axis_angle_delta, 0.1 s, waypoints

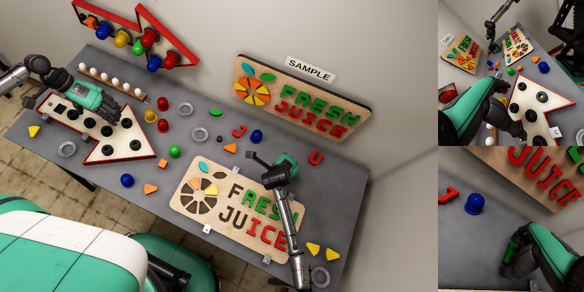R 573 -247 18, 2 0 -100, 96 -27 2, 45, tips 15 6 125, 15 88 126, 6 43 74, -10 40 66, -21 40 59. L 423 346 147, 1 -1 -100, -17 99 -1, 96, tips 15 12 123, 21 -106 124, 4 -106 125, -13 -107 122, -28 -104 102. Base. Camera 158 -150 960, 39 12 -91, 43 -90 7

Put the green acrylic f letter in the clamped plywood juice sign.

right position: 0.0 0.0 0.0; gripper: 3.1; thumb: 0.0 1.0 0.0; index: 0.0 -1.1 0.0; middle: 0.0 0.0 -0.1; ring: 0.0 0.0 0.0; little: 0.0 0.0 0.0
left position: 0.1 -0.1 0.1; rotation: 0.70 0.32 0.64 0.6
base: 0.0 0.0 0.0
